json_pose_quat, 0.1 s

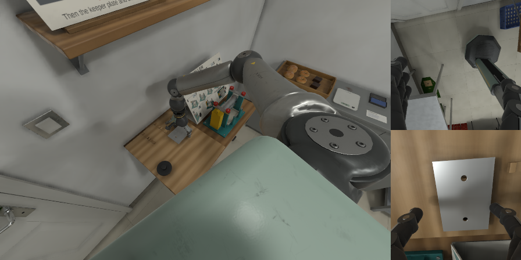R 537 -248 61, 0 0 -100, 96 28 0, 96, tips 0 -58 145, 23 102 129, 0 56 147, -23 101 131. L 294 469 577, 0 -2 -100, 0 -100 2, 126, tips 0 76 145, 23 -74 147, 0 -74 147, -23 -74 147. Base. Head -36 56. Camera 112 -41 766, 45 -33 -83, -59 -81 0
{"right": {"position": [0.537, -0.248, 0.061], "rotation": [0.002, 0.602, 0.799, 0.000], "gripper": 0.096, "thumb": [0.000, -0.058, 0.145], "index": [0.023, 0.102, 0.129], "middle": [0.000, 0.056, 0.147], "ring": [-0.023, 0.101, 0.131]}, "left": {"position": [0.294, 0.469, 0.577], "rotation": [0.009, 1.000, 0.001, -0.001], "gripper": 0.126, "thumb": [0.000, 0.076, 0.145], "index": [0.023, -0.074, 0.147], "middle": [0.000, -0.074, 0.147], "ring": [-0.023, -0.074, 0.147]}, "base": [0.000, 0.000, 0.000], "head": [-0.626, 0.982]}

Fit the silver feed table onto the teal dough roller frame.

{"right": {"rotation": [0.002, 0.602, 0.799, 0.001], "gripper": 0.097, "thumb": [0.000, -0.054, 0.145], "index": [0.023, 0.100, 0.131], "middle": [0.000, 0.059, 0.147], "ring": [-0.023, 0.103, 0.129]}, "head": [-0.623, 0.981]}
